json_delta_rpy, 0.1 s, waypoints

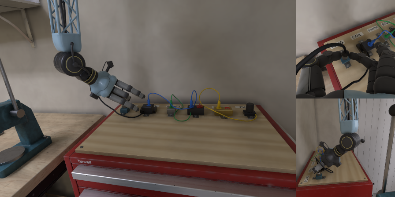R 646 -301 69, 44 -59 -68, -80 -60 0, 19, tips 0 -23 158, 30 94 176, 0 19 162, -30 94 176. Camera -116 -314 315, 94 -12 -33, -16 -98 -9

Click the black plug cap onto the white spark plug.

{"arm": {"position": {"x": 0.2, "y": -0.5, "z": -0.8}, "rotation": {"roll": -0.6, "pitch": 0.0, "yaw": 0.1}, "grip": 0.19, "thumb": {"thumb_x": 0.0, "thumb_y": -3.4, "thumb_z": -0.5}, "index": {"index_x": 0.0, "index_y": 27.9, "index_z": -17.8}, "middle": {"middle_x": 0.0, "middle_y": 6.4, "middle_z": -1.1}, "ring": {"ring_x": 0.0, "ring_y": 27.9, "ring_z": -17.8}}}
